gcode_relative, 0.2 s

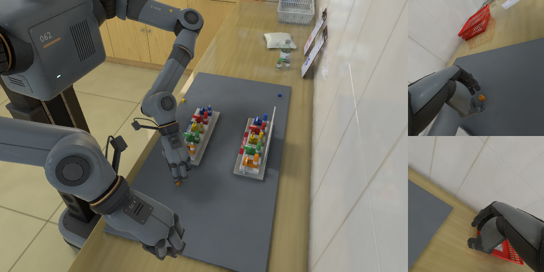R 612 -352 251, 1 1 -100, 100 3 1, 28, tips 17 24 123, 25 68 125, 6 69 124, -13 40 67. L 476 -65 55, 0 0 -100, -79 62 0, 28, tips 17 -24 124, 25 -69 125, 6 -68 124, -13 -40 67. Base. Camera 786 -545 755, -29 66 -69, 92 40 0

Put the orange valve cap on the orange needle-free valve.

T1 G91 G1 X-0.4 Y-0.2 Z0.1 A0.0 B0.0 C0.0 S27.7
T2 G91 G1 X0.2 Y-0.5 Z-0.1 A0.0 B0.0 C0.0 S27.5
